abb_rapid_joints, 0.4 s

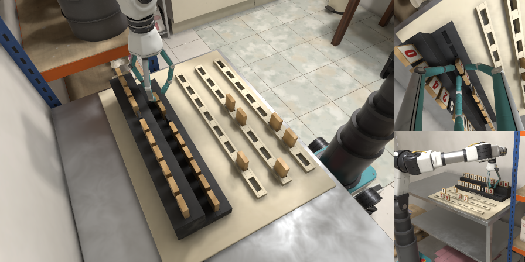R joints 105 50 -113 73 -77 75 76, 639 -322 918, 6 4 -100, -54 84 1, 29, tips 0 -20 199, 21 12 199, -17 8 198. Torso joints 337. Base. Camera 749 209 1457, -23 -53 -81, -89 46 -5
MoveAbsJ [105.0,50.3,-113.2,72.5,-77.2,75.4,76.4], vmax, fine, tool0;
g_MoveTo 29.5;
Set_thumb [0.0,-20.5,198.6];
Set_index [20.7,11.9,199.2];
Set_middle [-17.4,7.9,198.2];
Set_torso [336.8];
Set_base [0.0,0.0,0.0];

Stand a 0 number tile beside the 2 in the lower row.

MoveAbsJ [111.8,53.5,-115.5,92.0,-79.9,76.1,93.5], vmax, fine, tool0;
g_MoveTo 33.8;
Set_thumb [0.0,-23.5,199.6];
Set_index [20.8,12.0,199.6];
Set_middle [-20.0,11.3,199.4];
Set_base [0.1,0.0,0.0];
